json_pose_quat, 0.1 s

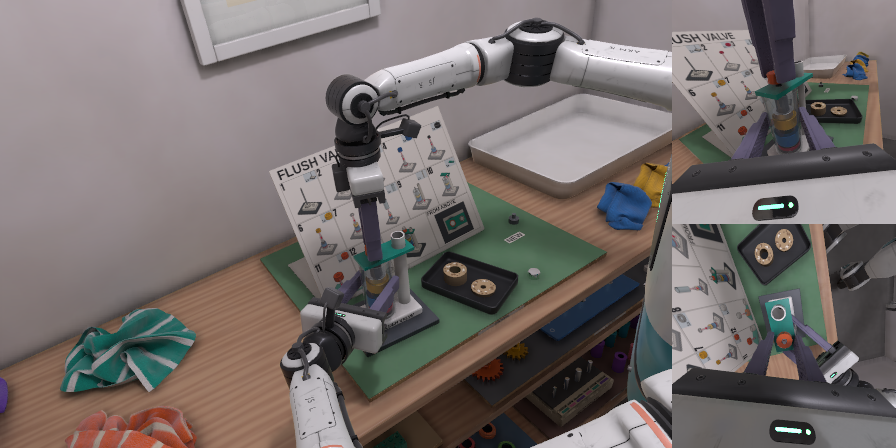R 533 -19 196, 0 0 -100, -63 77 0, 38. L 533 -17 115, 14 -97 -20, -99 -15 0, 56. Base. Camera 163 523 682, 53 -65 -55, -83 -54 -15
{"right": {"position": [0.533, -0.019, 0.196], "rotation": [0.001, 0.336, -0.942, -0.001], "gripper": 0.038}, "left": {"position": [0.533, -0.017, 0.115], "rotation": [0.412, 0.587, -0.508, 0.478], "gripper": 0.056}, "base": [0.000, 0.000, 0.000]}

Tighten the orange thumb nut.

{"right": {"position": [0.534, -0.019, 0.196], "rotation": [0.002, 0.335, -0.942, -0.002], "gripper": 0.023}, "left": {"position": [0.534, -0.017, 0.107], "rotation": [0.409, 0.590, -0.507, 0.477], "gripper": 0.051}}
